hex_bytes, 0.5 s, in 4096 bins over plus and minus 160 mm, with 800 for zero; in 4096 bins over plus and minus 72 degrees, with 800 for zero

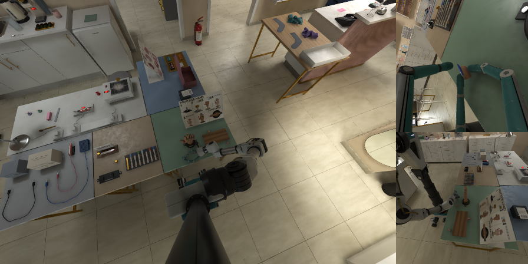R -126 1204 261, -86 46 -24, 46 89 6, 24, tips 0 -27 199, 14 11 201, -10 2 198. Base. Camera 1235, 0 92 40, 100 0 0

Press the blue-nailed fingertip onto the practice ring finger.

85586F7FB7FC818669F22800800800800800800800800800800800800
